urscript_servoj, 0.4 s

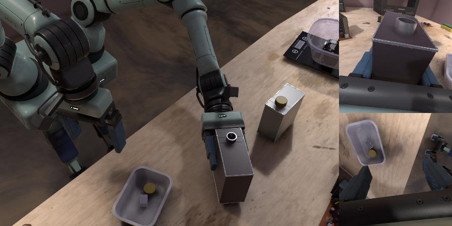R joints -41 24 -43 65 -2 83 -111, 436 -184 169, 10 4 -99, -93 -36 -11, 94. L joints 11 47 26 77 105 26 25, 633 12 75, 74 -66 -11, -66 -75 0, 60. Torso joints 274. Camera 836 -399 724, -46 49 -74, 72 69 1
servoj([-0.7148, 0.4229, -0.7454, 1.1300, -0.0336, 1.4424, -1.9381]) # right
rq_move(0) # right
servoj([0.1881, 0.8245, 0.4573, 1.3493, 1.8341, 0.4459, 0.4283]) # left
rq_move(92) # left
set_torso([0.274])

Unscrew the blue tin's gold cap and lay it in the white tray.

servoj([-0.7145, 0.4249, -0.7444, 1.1251, -0.0333, 1.4482, -1.9375]) # right
servoj([0.0295, 1.0683, 0.3848, 0.8586, 1.6185, 0.3133, 0.7185]) # left
rq_move(119) # left
